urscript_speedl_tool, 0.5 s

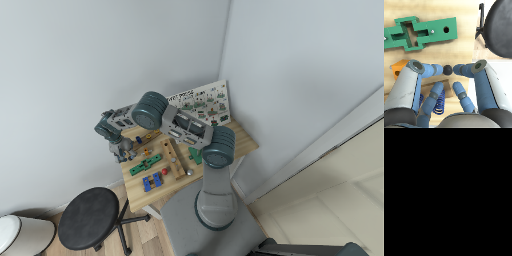R -367 750 391, 0 100 0, -95 0 31, 36, tips 0 -27 157, 27 0 157, 0 27 157, -27 0 157. Base. Head -28 52. Camera 797, 0 79 62, 100 0 0

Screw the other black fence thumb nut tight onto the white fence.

speedl(in_tool([0.000, -0.002, 0.050, 0.00, 0.00, 0.00]), a=5)
rq_move(198)
set_thumb([0.000, 0.000, 0.000])
set_index([0.000, 0.000, 0.000])
set_middle([0.000, 0.000, 0.000])
set_ring([0.000, 0.000, 0.000])
set_base([0.000, 0.000, 0.000])
set_head([0.00, 0.00])
